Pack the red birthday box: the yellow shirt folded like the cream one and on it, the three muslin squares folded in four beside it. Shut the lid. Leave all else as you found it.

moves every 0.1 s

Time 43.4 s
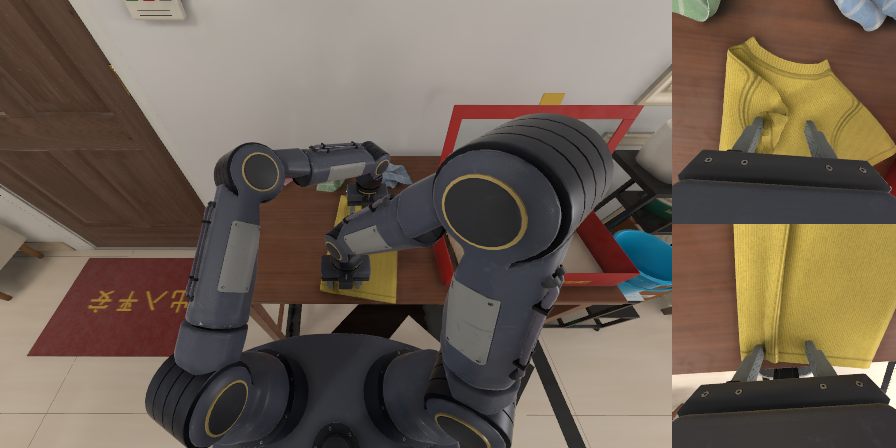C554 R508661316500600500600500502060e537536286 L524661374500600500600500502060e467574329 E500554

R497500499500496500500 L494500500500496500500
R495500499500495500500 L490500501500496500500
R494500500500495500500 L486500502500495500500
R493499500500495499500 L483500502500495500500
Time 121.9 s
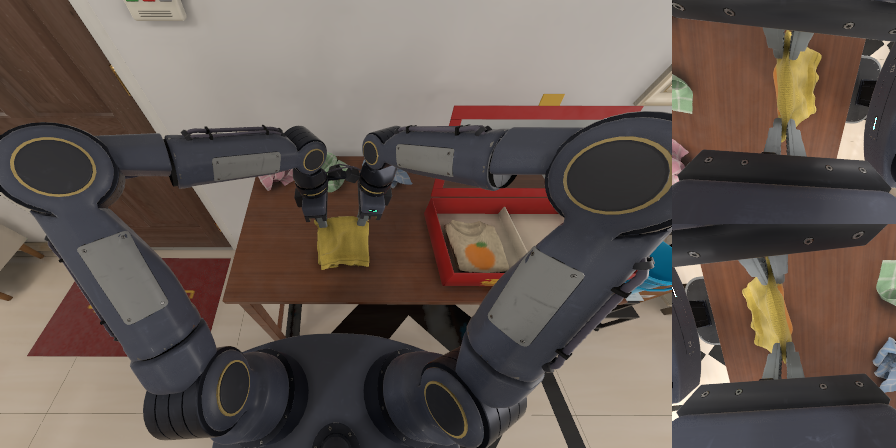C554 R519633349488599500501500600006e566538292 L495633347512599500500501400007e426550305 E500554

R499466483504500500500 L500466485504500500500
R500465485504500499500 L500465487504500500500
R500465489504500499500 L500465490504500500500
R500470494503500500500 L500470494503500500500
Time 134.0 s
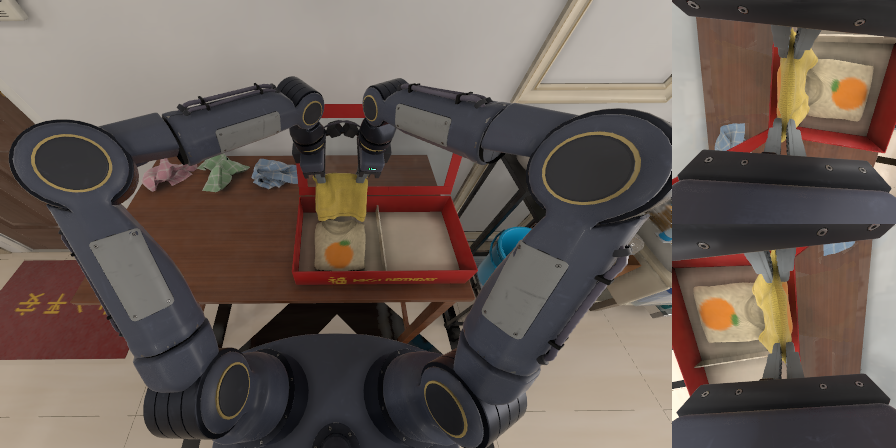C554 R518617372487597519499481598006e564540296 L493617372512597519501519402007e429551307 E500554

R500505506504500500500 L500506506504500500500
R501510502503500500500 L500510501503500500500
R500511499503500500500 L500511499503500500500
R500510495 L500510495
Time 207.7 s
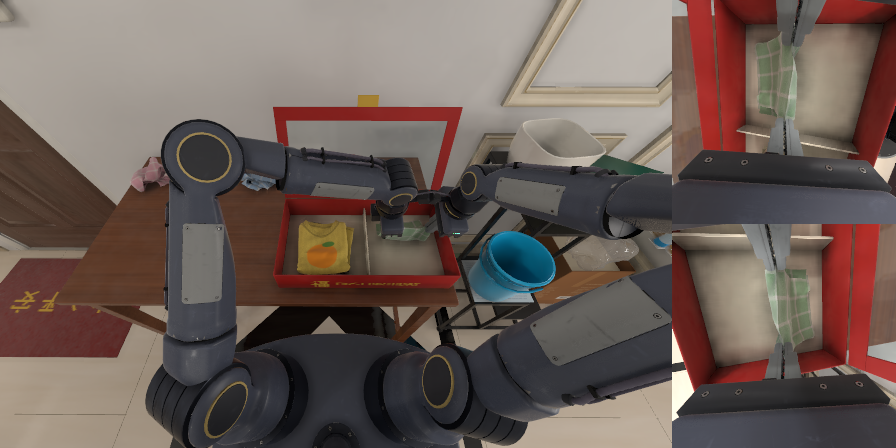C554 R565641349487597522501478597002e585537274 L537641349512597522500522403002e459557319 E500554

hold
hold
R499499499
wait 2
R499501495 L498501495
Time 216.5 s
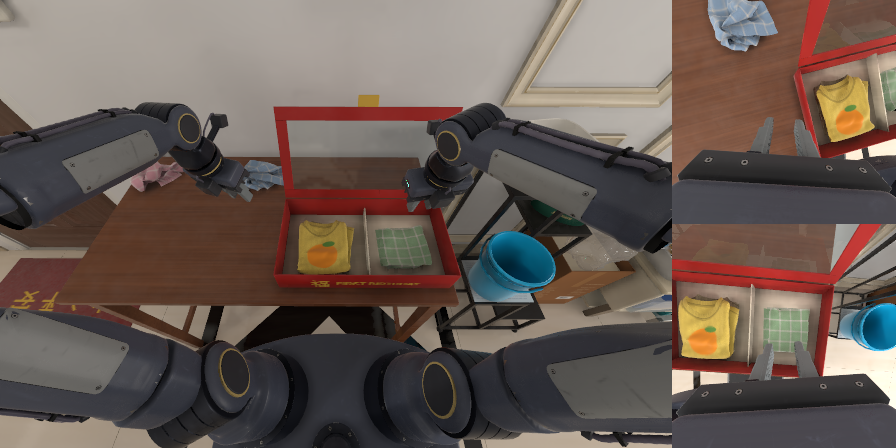C554 R549610343500597525599495516030e582534260 L447613353514596525594495466030e420536265 E500554

hold
R501500499 L501499499
R502500499 L502499499
hold
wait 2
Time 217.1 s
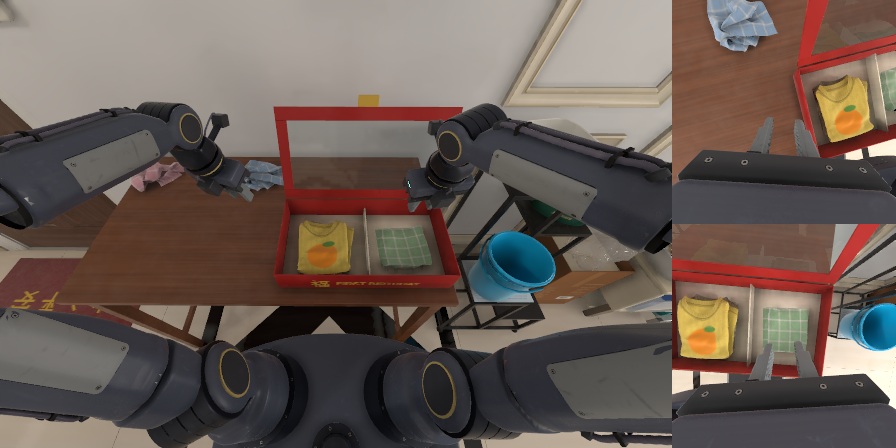C554 R550610343500597525599495516030e582534260 L447613353514596525594495466030e420536266 E500554

B500502500
B500508500
B501518500
B502528499
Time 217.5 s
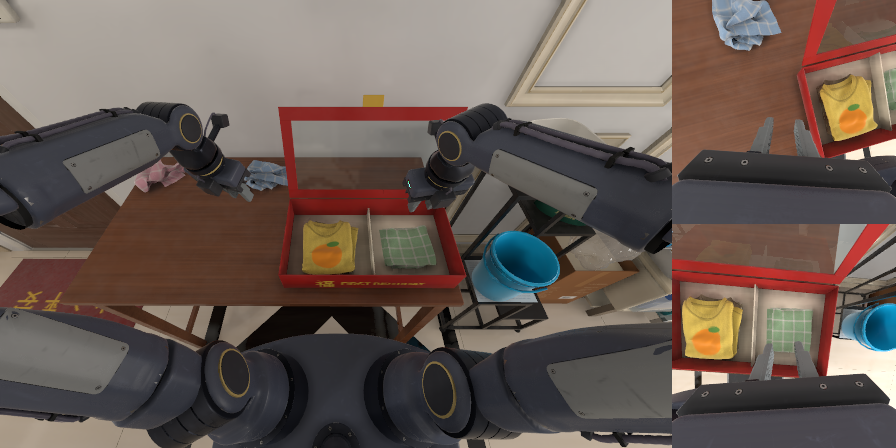C554 R549610343500597525599496517030e583534260 L447613354514596525594496466030e421536266 E500554

B503537499
B503544499
B503551499
B503558499
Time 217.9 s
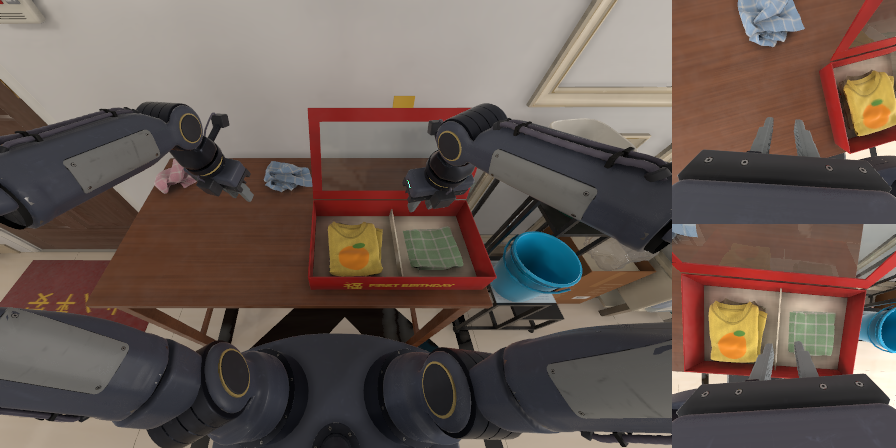C554 R550610343500597525599496517030e582534260 L447613354514596525594495466030e419536266 E500554

B504564499
B504566499
B505569498
B505570499
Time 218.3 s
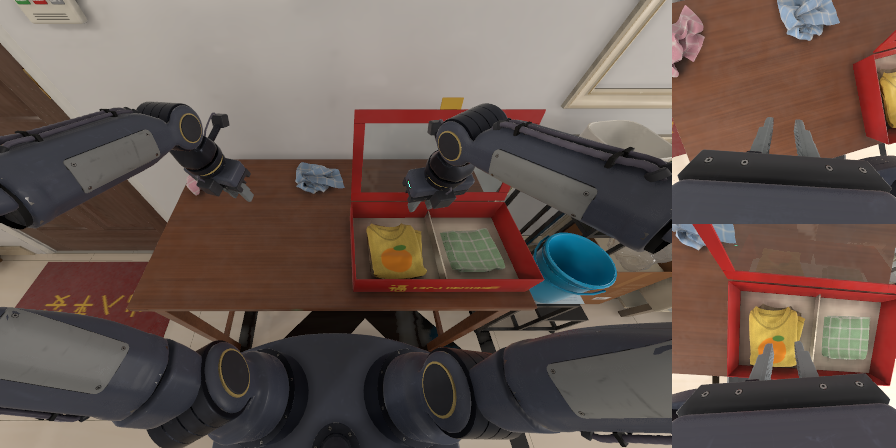C554 R550610343500597525599495517030e586534260 L447613354514596525594495466030e424536265 E500554

B504570499
B504567499
B504564498
B504559499
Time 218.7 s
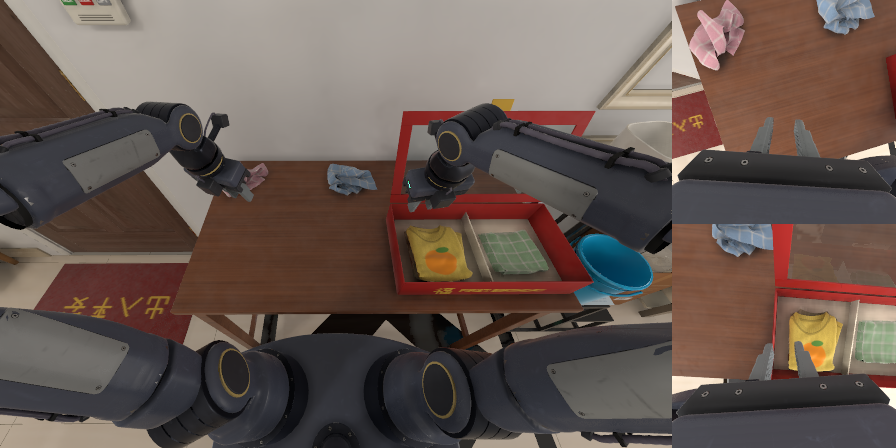C554 R550610343500597525599495516030e586534260 L447613354514596525594495466030e423536265 E500554

B503555499
B503548499
B503541499
B502532499
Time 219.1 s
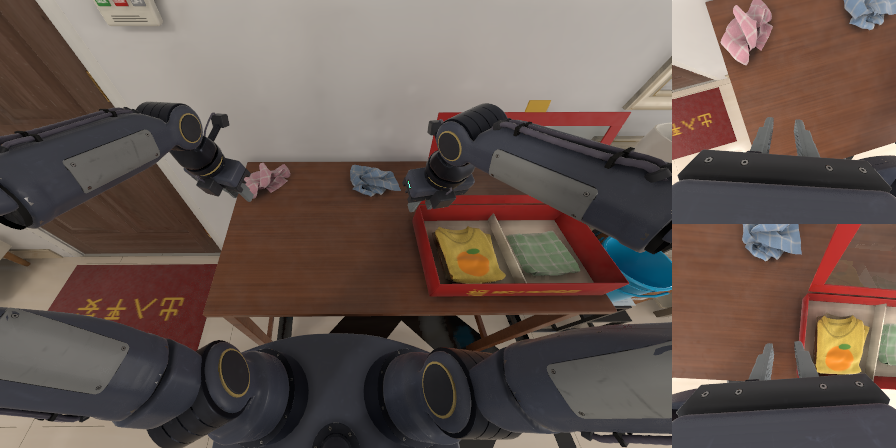C554 R550610343501597525599495516030e585534260 L447613353514596525594495466030e422536265 E500554

B501523500
B501513500
hold
hold
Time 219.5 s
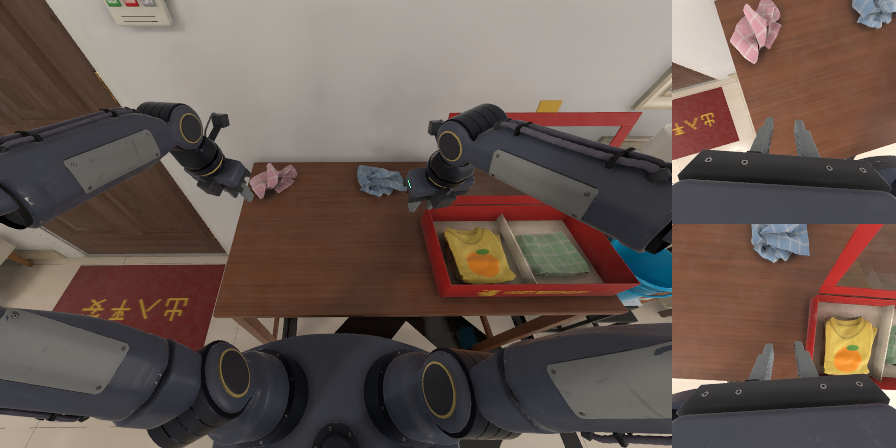C554 R550610343500597525599495516030e583534260 L447613353514596525594495466030e420536265 E500554

hold
hold
L499502506500499500500
L500505513500497500500
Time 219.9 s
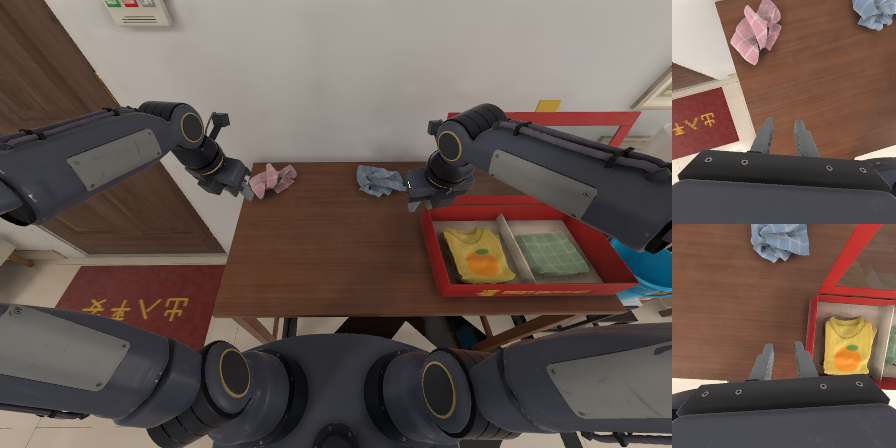C554 R550610343500597525599495517030e582534260 L447614356514596525594495467030e420536267 E500554

L500507518500496501500
L499508522500495501500
L498510527500494501500
L498512531500494501500
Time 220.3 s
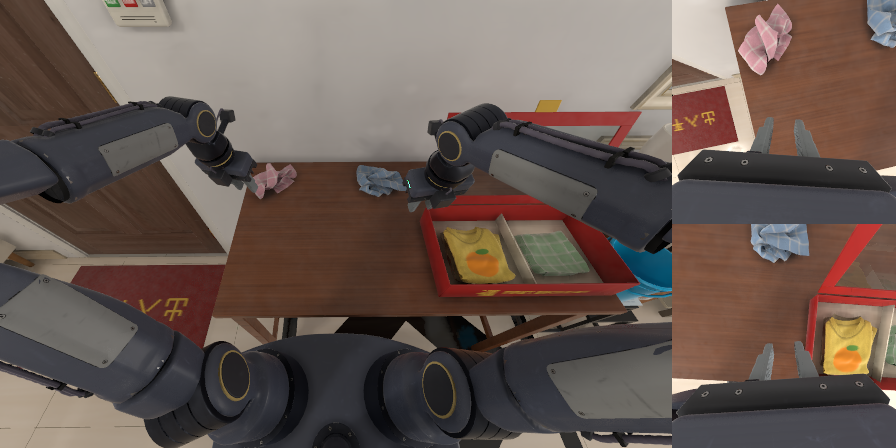C554 R550610343500597525599495516030e582534260 L447618366510596526597496475030e418539277 E500554

L498514536500493501500
L498515540500492501500
L498516542500491501500
L498515541500491502500
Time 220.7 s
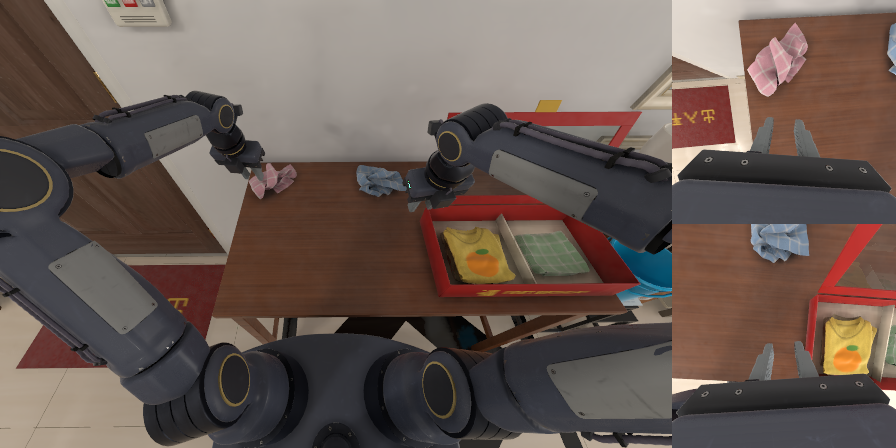C554 R550610343500597525599495516030e582534260 L446625384506596526599497487030e418546294 E500554

L498514538501492502500
L498512534501493501500
L498510529500494501500
L498509523500495501500
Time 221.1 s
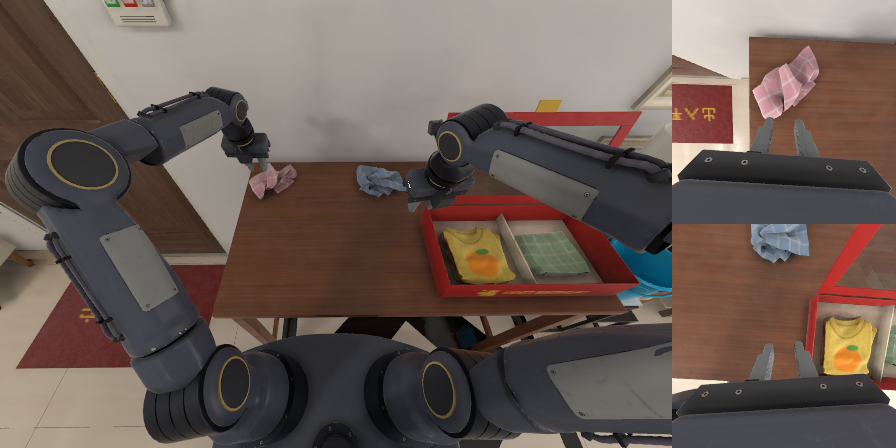C554 R550610343500597525599495517030e582534259 L445630398501597525600499497030e422554308 E500554

L499507519501496501500
L499505516501496501500
L500502509
hold
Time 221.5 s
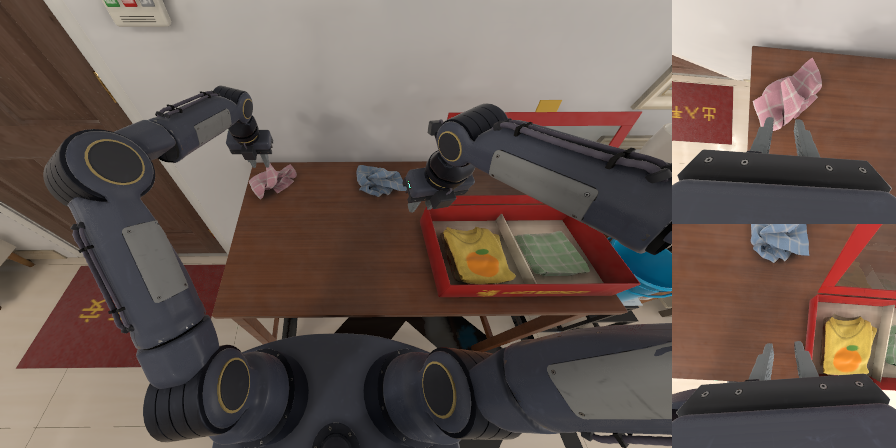C554 R550610343500597525599495517030e582534259 L444633403499597526600500501030e425559314 E500554

hold
hold
hold
L499499499
hold
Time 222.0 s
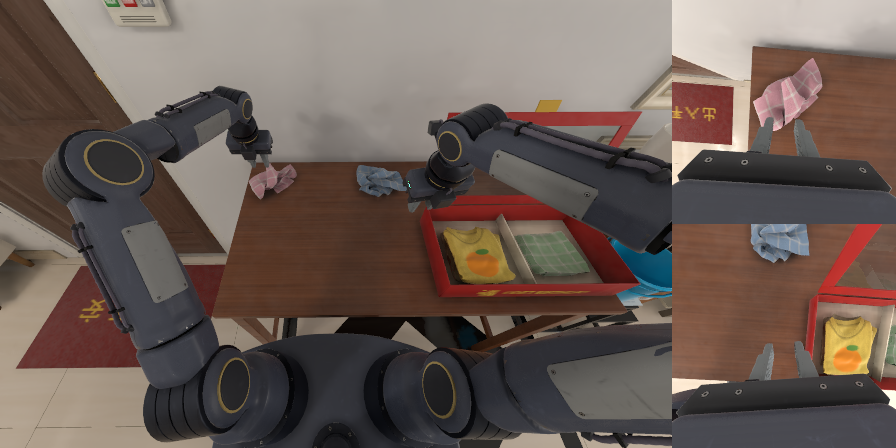C554 R550610343500597525599495517030e582534259 L444633403499597526600500501030e425559314 E500554

hold
hold
L487512506498500499504
L474524512495500499500
L468530515494500500500
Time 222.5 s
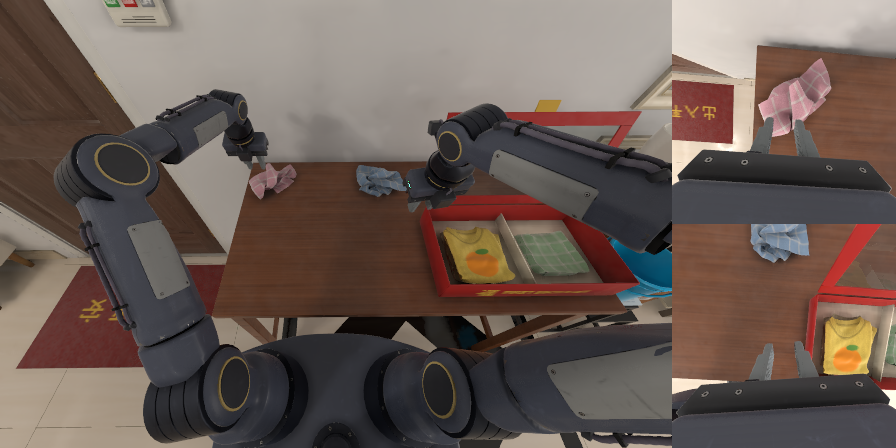C554 R550610343500597525599495517030e582534260 L440636405500597524600500501030e423564318 E500554

L471526514495500500500
L482516508497500500500
hold
hold
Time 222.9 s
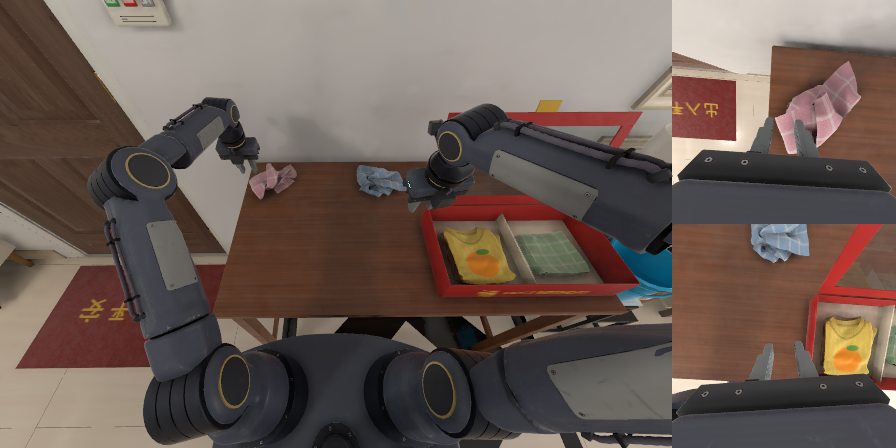C554 R550610343500597525599495517030e583534259 L431646410501598517600499501030e423572323 E500554

hold
L500499499
hold
hold
L497499499500500497504
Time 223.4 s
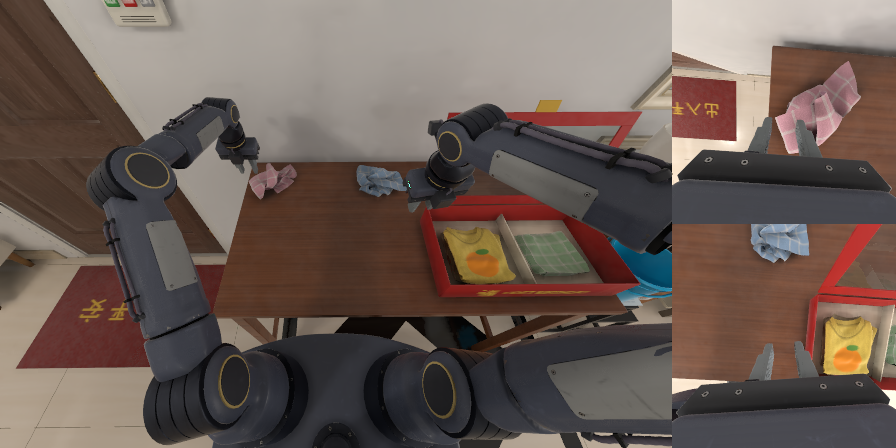C554 R550610343500597525599495517030e582534259 L431645410500598518600500501034e422572323 E500554

L494499498500499495500
L492499497501499494500e485506497
L493499497501500493500e484507496
L491500497501500491500e485507497
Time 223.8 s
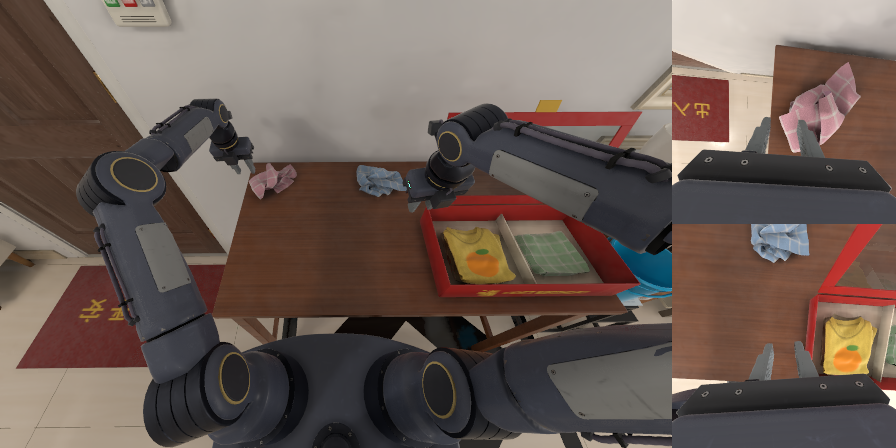C554 R550610343500597525599495517030e582534259 L428645409509598518600491502038e417574321 E500554

L491500497501500490500
L489500497501500490500
L490500497501500489500
L491500497501500487500
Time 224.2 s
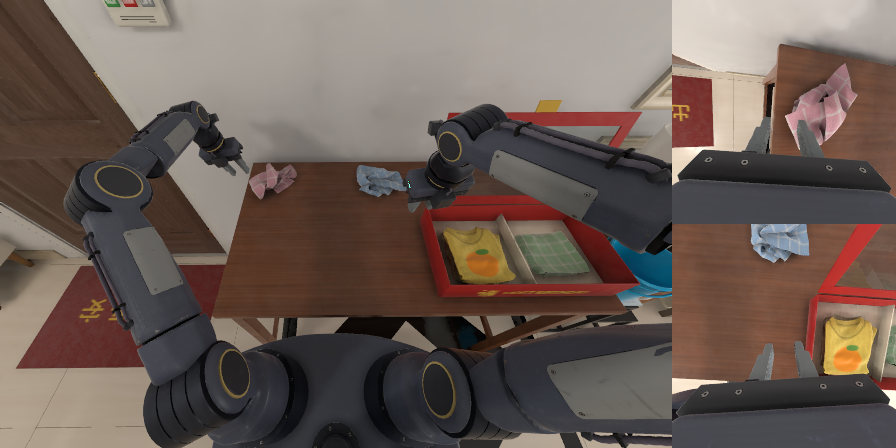C554 R550610343500597525599495517030e582534259 L423646408524595520597476501038e410577319 E500554

L492501496501500486500
L494502497501499485500
L495503497502499484500
L497507497502499483500
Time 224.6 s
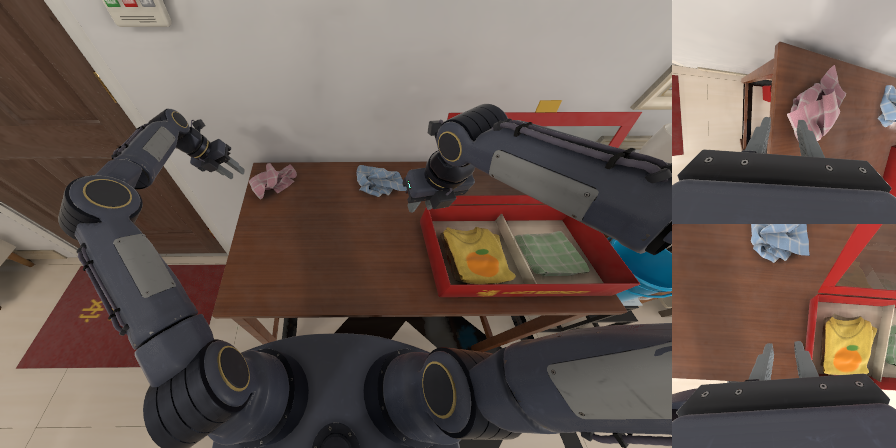C554 R550610343500597525599495517030e583534259 L421647407544587521589455501038e403584318 E500554

L497509498502499482500
L499512498502499482500
L499513498502498482500
L500510498502498483500
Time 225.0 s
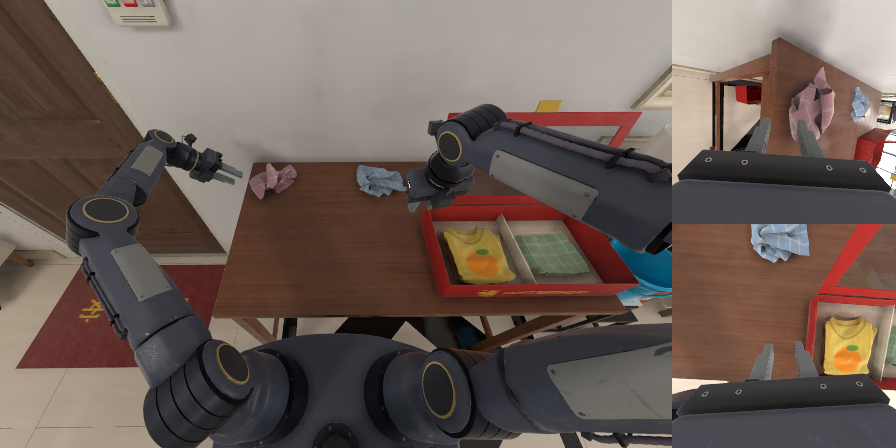C554 R550610343500597525599495517030e583534259 L420651407562574524576435501038e397595317 E500554

L500507498502499485500
L503504499501500492500
L506503500
L510501500
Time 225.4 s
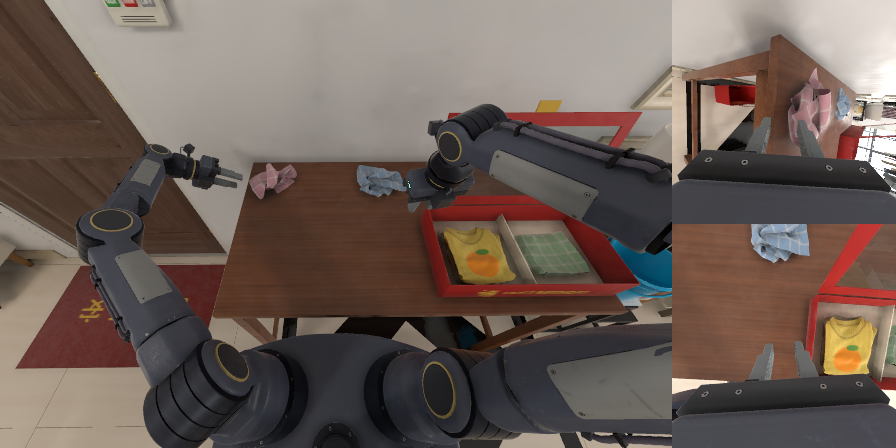C554 R550610343500597525599495517030e583534259 L420655407574562526564423501038e395602317 E500554

L512502500
L512501500
L513500500
L512500500
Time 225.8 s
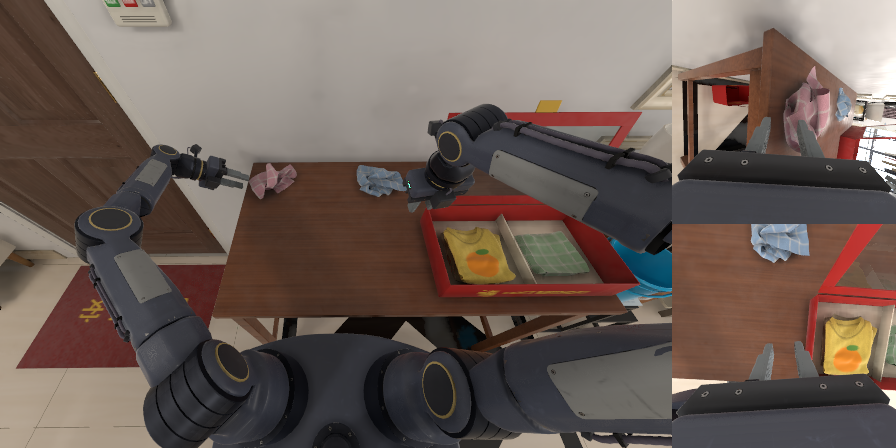C554 R550610343500597525599495517030e583534259 L425656407574562526564423501038e395601316 E500554

L512500501
L511500500
L510499500
L510499500
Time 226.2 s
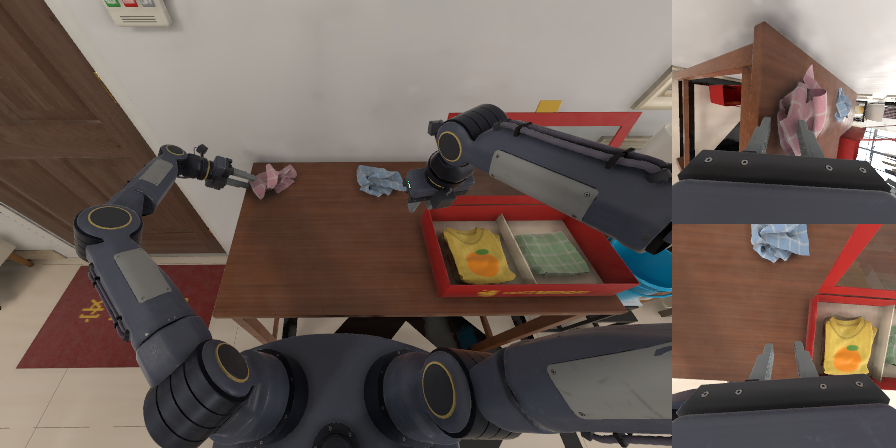C554 R550610343500597525599495517030e583534259 L430656408574562526564424501038e396600317 E500554

L509499500
L506499500
hold
hold
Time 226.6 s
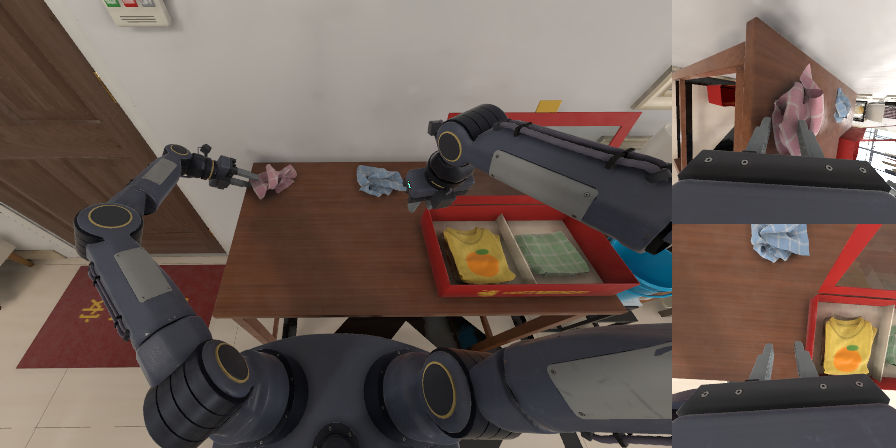C554 R550610343500597525599495517030e583534259 L432656408574562526564424501038e396599317 E500554

hold
L500499499500500500491
hold
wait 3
L501499499500500500491
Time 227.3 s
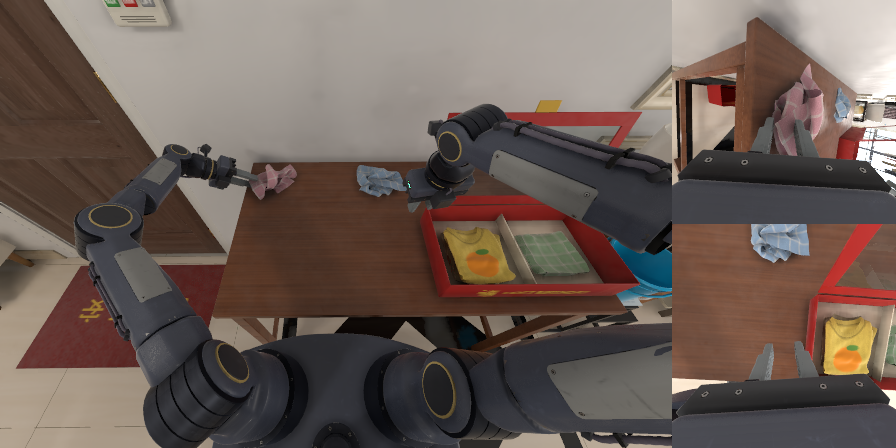C554 R550610343500597525599495517030e583534259 L432656408574562526564423501029e396599317 E500554

hold
L501499499500500500491
hold
L500499499500500500495
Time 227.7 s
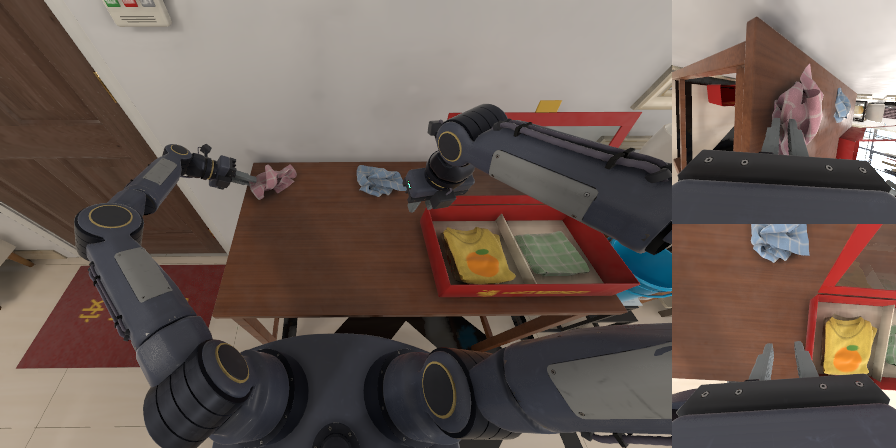C554 R550610343500597525599495517030e583534259 L432656408574562526564423501011e396599317 E500554

hold
L500499499501500500497
hold
hold
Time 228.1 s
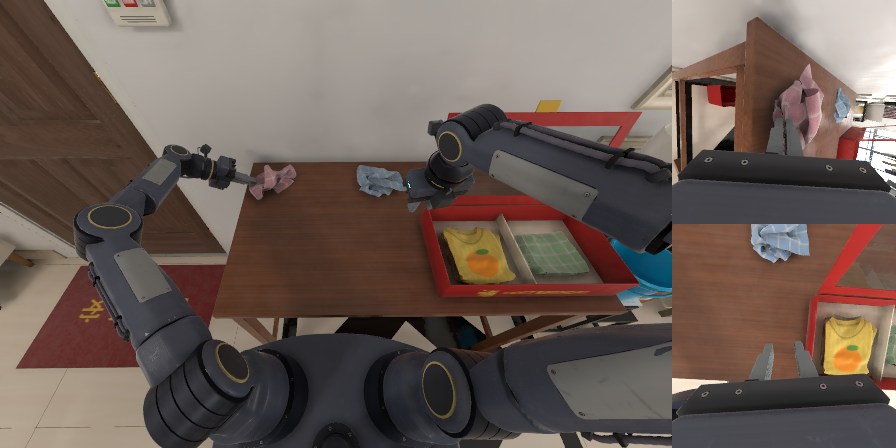C554 R550610343500597525599495517030e583534259 L432656408574562527564423501002e396599317 E500554

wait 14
L501498499
hold
L501499499
hold
hold
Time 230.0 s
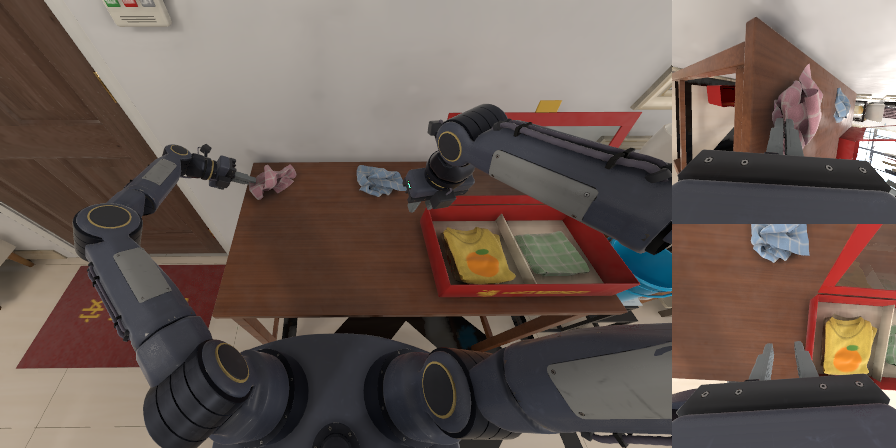C554 R550610343500597525599495517030e583534259 L432656408574562527564423501002e396599317 E500554

R501500499 L501496499
R502500499 L501492499
L501490499500500501500
R502499498 L502490499
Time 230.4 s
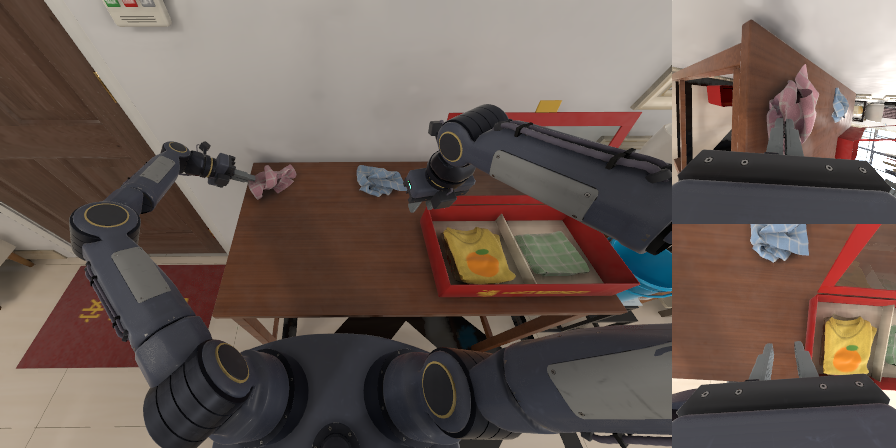C554 R550611343500597525599495517030e583534259 L433654408573562527565424501002e396598316 E500554

L502490498
R502499499 L502490498
R502499499 L503489498500500501500
R502499498 L504488498e500495499
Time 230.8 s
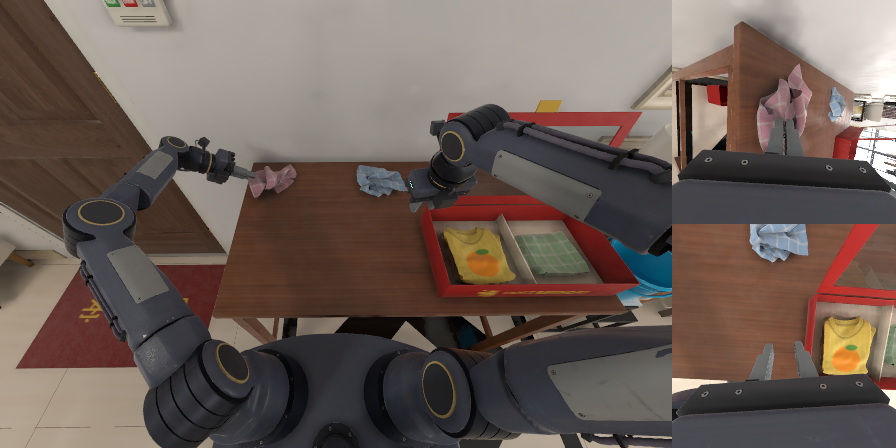C554 R551610343500597525599495517030e583534259 L434649408573563527566424501002e396595316 E500554

R503500498 L504486497e499494497
R503500498 L503486497e500493497
R503499498501499500500 L504485497500500501500e501490497
R503499498 L506484496
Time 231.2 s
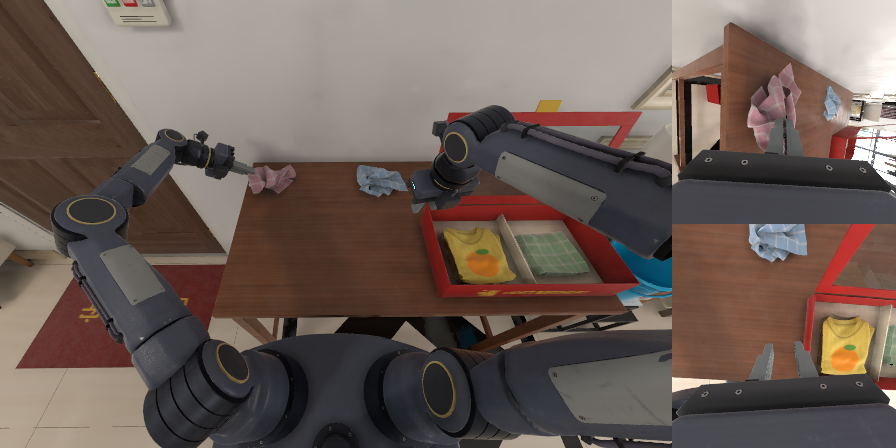C554 R552610342500597526598495517030e583534257 L435643407572564527566425501002e396591314 E500554

R503500498 L507482496500500501500
R504500497 L507481496
R504500497499499500500 L508479495500500501500
R505499497499498500500 L510478494
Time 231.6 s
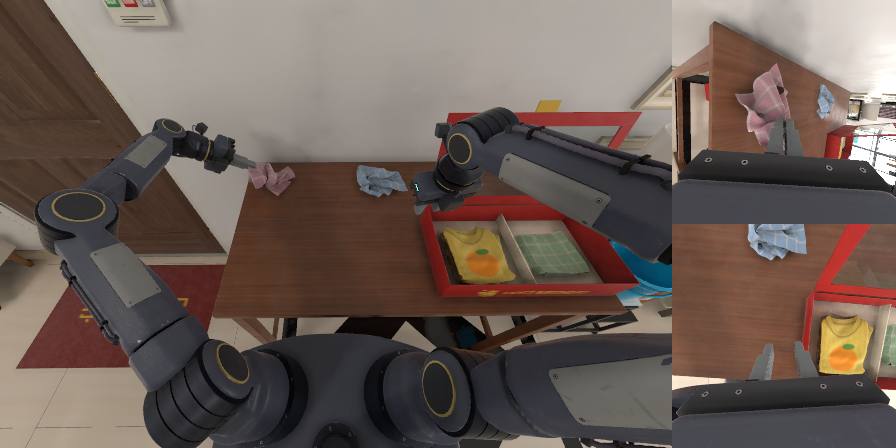C554 R553611341500597525598495519030e583534256 L438635405571565527567426501002e397585312 E500554

R506500497499497500500 L513476493500500501500
R506500495499497499500 L515475491
R506501494498497499500 L518472489500500501500
R507501494498497499500 L521470488
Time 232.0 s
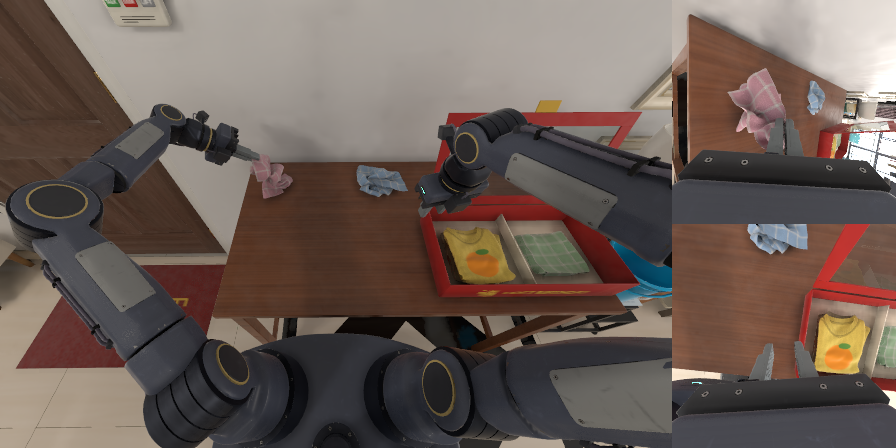C554 R556611340500597523597495523030e582534255 L445624402570566527568427501002e398576309 E500554

R508501494499497500500 L524470487500500501500
R508501494499497500500 L525470486
R508502493498497499500 L527469485500501501500
R509502493498497499500 L529468483500501501500
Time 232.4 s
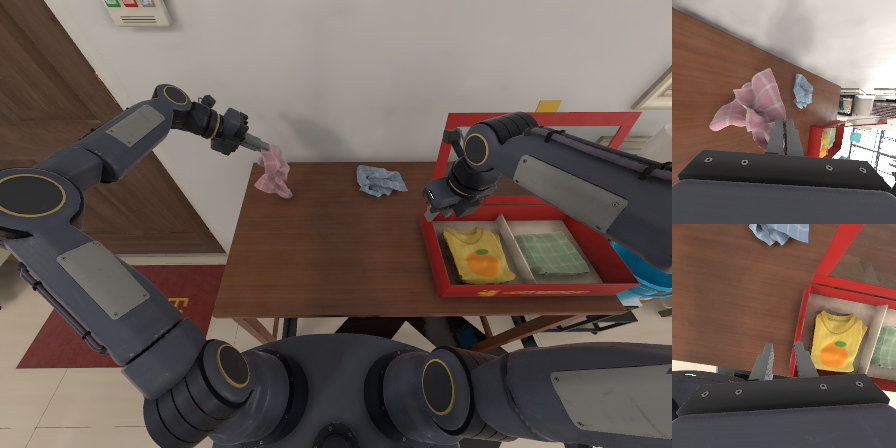C554 R559612337500598521596495528030e582534253 L456611396569567526569428501002e402566304 E500554

R508502493498496499500 L528469483500500501500
R507501493498496499500 L530469482500500501500e509481488
R507501493499497499500 L529471482500500501500
R507502494499497499500 L529472482
